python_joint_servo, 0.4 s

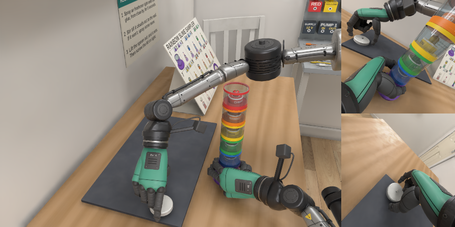R joints 92 14 -93 53 117 -58 -58, 616 18 31, 0 -1 -100, 9 100 -1, 46, tips 15 5 124, 15 88 125, 6 43 74, -10 40 66, -21 39 60. L joints 38 34 -68 116 -11 -32 129, 445 -115 39, 9 -93 -37, -99 -10 2, 39, tips 15 -16 124, 25 -68 125, 7 -72 124, -10 -44 55, -22 -42 51. Torso joints 194. Base. Camera 536 456 558, 9 -84 -53, -100 -7 -4
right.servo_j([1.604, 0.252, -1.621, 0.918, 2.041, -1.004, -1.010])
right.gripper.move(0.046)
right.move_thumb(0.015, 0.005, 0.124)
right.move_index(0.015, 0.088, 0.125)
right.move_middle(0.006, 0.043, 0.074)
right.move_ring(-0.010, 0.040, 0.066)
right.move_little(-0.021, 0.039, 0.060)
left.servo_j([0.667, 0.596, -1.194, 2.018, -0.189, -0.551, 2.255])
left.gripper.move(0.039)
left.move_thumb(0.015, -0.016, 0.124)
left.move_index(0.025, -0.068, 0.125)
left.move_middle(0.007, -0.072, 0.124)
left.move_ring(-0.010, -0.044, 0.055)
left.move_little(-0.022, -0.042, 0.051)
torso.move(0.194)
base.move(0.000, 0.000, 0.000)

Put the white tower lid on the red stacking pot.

right.servo_j([1.598, 0.252, -1.620, 0.917, 2.038, -0.999, -1.013])
right.gripper.move(0.039)
right.move_thumb(0.015, 0.010, 0.124)
right.move_index(0.015, 0.083, 0.125)
left.servo_j([0.661, 0.596, -1.189, 2.015, -0.193, -0.543, 2.260])
left.gripper.move(0.024)
left.move_thumb(0.017, -0.052, 0.114)
left.move_index(0.021, -0.052, 0.120)
left.move_middle(0.005, -0.056, 0.118)
